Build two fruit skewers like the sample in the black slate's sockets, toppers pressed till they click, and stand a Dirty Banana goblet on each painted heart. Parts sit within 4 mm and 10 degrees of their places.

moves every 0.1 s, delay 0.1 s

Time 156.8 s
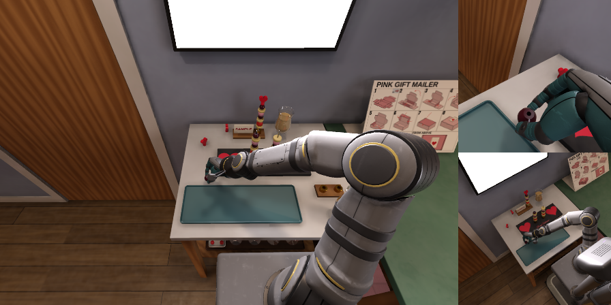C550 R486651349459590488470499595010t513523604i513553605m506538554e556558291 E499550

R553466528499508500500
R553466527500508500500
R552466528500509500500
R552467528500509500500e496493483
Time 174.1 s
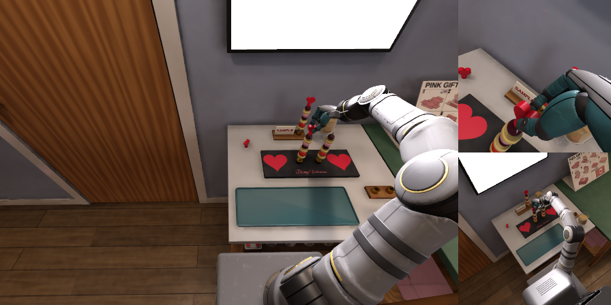C550 R571622382471596496488500599003t514527605i514548606m506537555e570560285 E499550

Rt500499500i500501500
Ri500501500
Rt501498500i500502500
Rt501497500i500503500
Rt501494500i500507500m500500501
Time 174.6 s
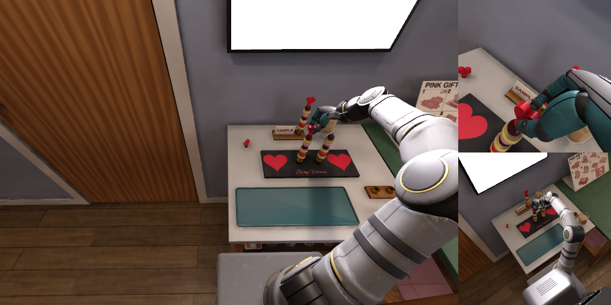C549 R571623382471596496488500599006t514525605i513550606m506537555e570560285 E499550

Rt499490500i499511500m500501503
Rt499492500i500511500m500500504
Ri500508500
Rt499498500m500499504
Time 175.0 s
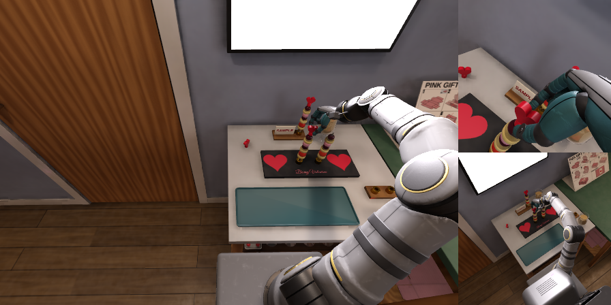C549 R571623382471596496488500599019t514517605i513560606m506538557e570560285 E499550

Rm500499504
hold
hold
hold
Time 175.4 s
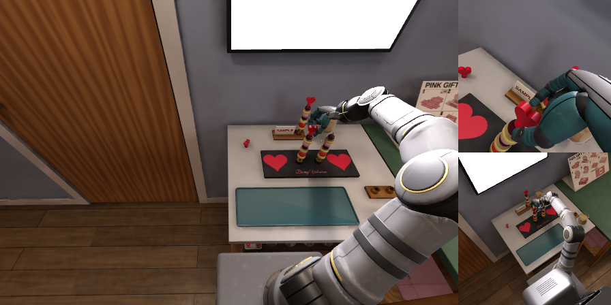C549 R571623382471596496488500599022t513515605i513564606m506536562e570560285 E499550

hold
R501490501500499500500
R501481501500498500500
R494478502500496499500
R484484502501493498500
R468494502501489496500
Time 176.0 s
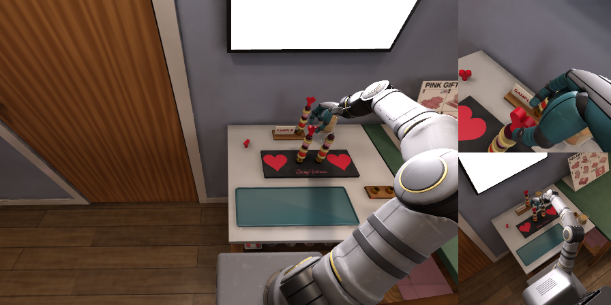C550 R571618382471596496486500599022t513515605i513564606m506536562e569560285 E499550

R454503502501486495500t500504500i500497500
R444511504501483494500t500504499
R440517507502482494500t500508499i500493499m500500498
R441522511503481494500t500501500i500499500m500500501
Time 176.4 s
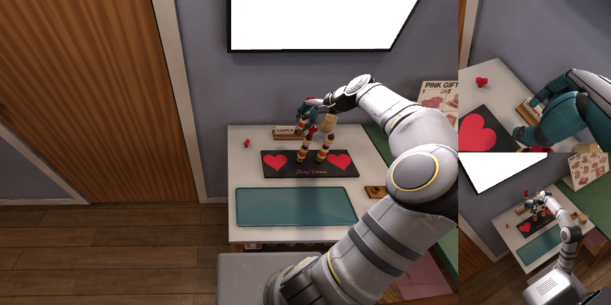C549 R557618383478597493471500596019t513517605i513562606m506536562e566558286 E499550

R443526515503481493500t500504499i500496499m499500500
R447530519504481494500t500499500i499500500m500500501
R451534523504480494500t500503499i500497499
R456538527505480494500t500505499i500495499m500500498
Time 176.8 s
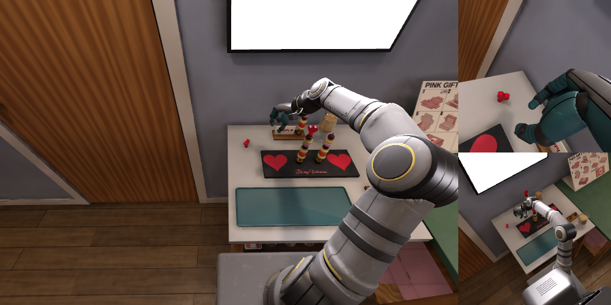C549 R538626388487599492450500586013t513521604i513558605m505536562e563561294 E499550

R461541530505481494500m500500497
R466542532505482495500t500497501i500502501m500500501
R472543532505484496500m500500502
R478541527505486497500m500500502
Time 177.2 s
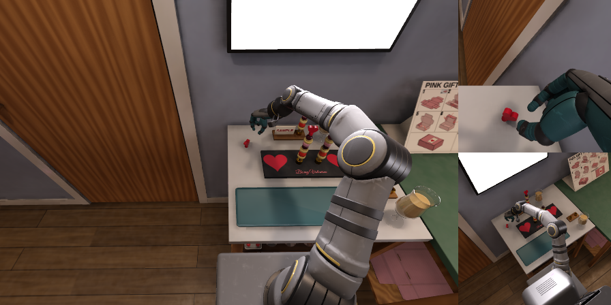C548 R521640404496600495429500571008t513525603i513554604m505536560e560573316 E499550

R485537521504489497500
R492531513503493498500
R496526507
R499516502
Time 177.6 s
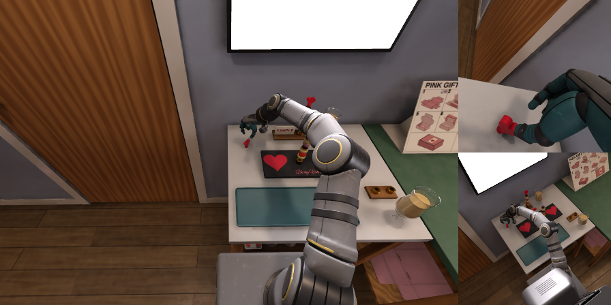C548 R515653412500600499420500560015t513520605i513558605m505536562e555586326 E499550

hold
hold
R501500500
hold
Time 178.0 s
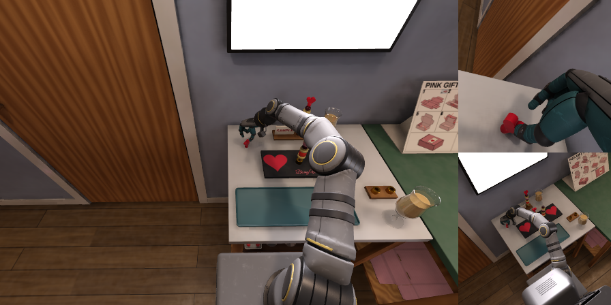C548 R514657413500600500419500559015t513520605i513558605m505536562e555588327 E499550

R501501501
R501507501
R501514502500501500500
R501519502
R501520502t500504500i500497500
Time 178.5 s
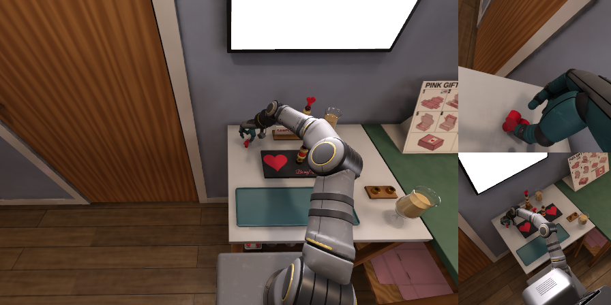C548 R515660413500600500420500560015t513520605i513558605m505536562e555590328 E499550

R501517501t500506500i500495500
R501512500t500502500i500499500
R501507500t500506499i500495499m500501499
Rt500501500i500498500m500501501
